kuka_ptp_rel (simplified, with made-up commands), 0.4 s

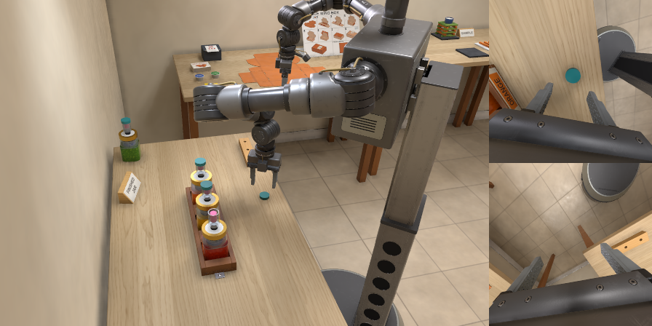R joints 105 45 -118 109 -70 4 132, 492 -339 1091, 0 0 -100, -34 94 0, 110. L joints 80 18 -119 121 -67 -24 -67, 351 149 935, -1 1 -100, -97 -23 0, 65. Torso joints 906. Base. Camera -130 1229 1832, 38 -73 -57, -88 -47 1

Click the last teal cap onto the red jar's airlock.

R: PTP_REL {A1 -0.06, A2 0.09, A3 -0.05, A4 -0.23, A5 0.08, A6 0.05, A7 -0.30}
L: PTP_REL {A1 -0.62, A2 -1.74, A3 -0.01, A4 -1.32, A5 -0.45, A6 -0.25, A7 0.98}
